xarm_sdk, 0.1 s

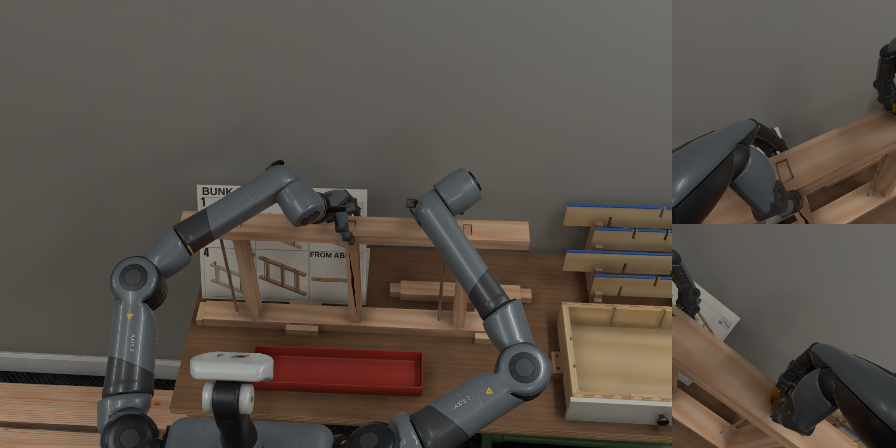R 643 -333 378, -1 0 -100, 100 0 -1, 13, tips 17 29 123, 24 57 124, 6 59 124, -13 40 67. L 640 -132 351, 0 -35 -94, -100 1 0, 51, tips 17 -14 123, 27 -81 125, 6 -81 125, -14 -43 56. Base. Camera -588 -267 1692, 68 9 -73, 8 -100 -5
right.set_servo_cartesian([642.7, -333.0, 377.6, -179.6, 0.1, 90.0])
right.set_gripper_position(112)
right.move_thumb(17.0, 29.0, 123.2)
right.move_index(24.4, 57.4, 124.5)
right.move_middle(5.6, 59.0, 124.3)
right.move_ring(-13.1, 40.2, 66.7)
left.set_servo_cartesian([640.3, -131.6, 351.3, -179.8, -20.7, -90.6])
left.set_gripper_position(449)
left.move_thumb(16.9, -14.1, 123.5)
left.move_index(26.7, -81.3, 124.6)
left.move_middle(5.6, -81.4, 124.9)
left.move_ring(-13.6, -42.9, 56.1)
base.move(0.0, 0.0, 0.0)

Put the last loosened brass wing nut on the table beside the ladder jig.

right.set_servo_cartesian([642.8, -333.0, 377.5, -179.6, 0.1, 90.0])
right.set_gripper_position(99)
right.move_thumb(17.1, 29.3, 123.0)
right.move_index(24.4, 53.4, 124.5)
right.move_middle(5.6, 58.7, 123.9)
right.move_ring(-13.1, 40.2, 67.1)
left.set_servo_cartesian([640.4, -131.5, 351.0, -179.9, -20.7, -90.5])
left.set_gripper_position(318)
left.move_thumb(20.3, -47.2, 115.5)
left.move_index(25.8, -63.9, 122.4)
left.move_middle(5.6, -64.8, 121.5)
left.move_ring(-13.5, -43.0, 56.0)
